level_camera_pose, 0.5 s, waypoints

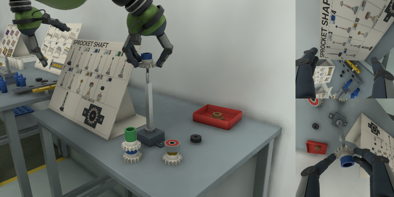R -4 117 662, 0 88 48, -97 -11 20, 41, tips 0 -30 146, 12 30 147, -12 26 147. L -323 87 880, 34 72 60, -35 69 -63, 126, tips 0 75 145, 12 -74 147, -12 -74 147. Base. Camera 350, -1 32 95, 100 4 0
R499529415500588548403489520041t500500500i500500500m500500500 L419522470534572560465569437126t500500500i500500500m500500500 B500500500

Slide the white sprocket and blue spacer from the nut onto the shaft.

R499559415501588548403489521026t500503499i500495499
